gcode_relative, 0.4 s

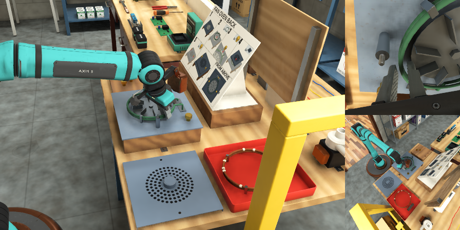R 688 -233 950, 34 1 -94, 1 100 1, 17. Camera 26 -944 1649, 57 58 -59, 73 -68 3

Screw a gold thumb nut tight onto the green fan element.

G91 G1 X4.2 Y-7.7 Z33.5 A-8.5 B7.5 C32.0 S25.1
